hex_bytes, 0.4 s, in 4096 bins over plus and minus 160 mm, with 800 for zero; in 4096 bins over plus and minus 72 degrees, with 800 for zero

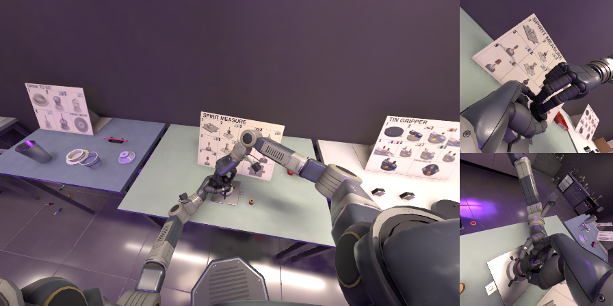R -17 611 356, 0 100 0, -93 0 -37, 35, tips 15 21 125, 23 72 125, 7 72 125, -10 40 66, -21 39 60. L -21 634 356, 99 0 14, 14 0 -99, 28, tips 16 -18 124, 16 -75 126, 7 -45 62, -10 -43 56, -22 -42 50. Base. Head -9 50. Camera 730, 0 76 64, 100 0 0

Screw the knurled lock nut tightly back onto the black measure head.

7FE8067FC8087FB2B7A0A8008008008008008008008008008008008008008008007FF7FF7FC800800800DDD800800800800800800800800800800800800800800800800800800800800
